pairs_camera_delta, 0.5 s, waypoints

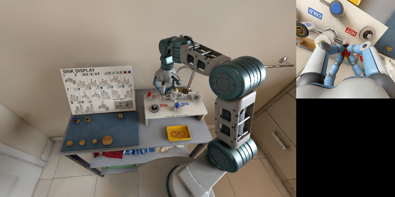R 89 -49 728, 0 64 77, -97 -18 15, 18, tips 0 -19 156, 19 0 157, 0 19 157, -18 0 157. Base. Head -5 50. Camera 722, 0 -64 -77

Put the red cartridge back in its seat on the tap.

position x=-1 y=+0 z=+2 rotation rx=+0.1 ry=+40.0 rz=+47.8 grip=-14 thumb thumb_x=+0 thumb_y=+21 thumb_z=-12 index index_x=-34 index_y=+0 index_z=-23 middle middle_x=+1 middle_y=-35 middle_z=-25 ring ring_x=+33 ring_y=+0 ring_z=-23 | base forward=+0 left=+0 turn_left=+0.0 | head pan=+0.3 tilt=-0.3
